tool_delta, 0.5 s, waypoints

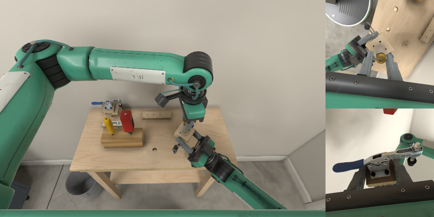R 78 519 310, -71 -51 49, -56 -1 -83, 56. L 80 442 309, 0 100 0, -17 0 98, 28. Base. Head 0 50. Camera 730, 0 77 64, 100 0 0

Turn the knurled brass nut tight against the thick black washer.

R499500501500500500490 L500501500500500488502 B500500500
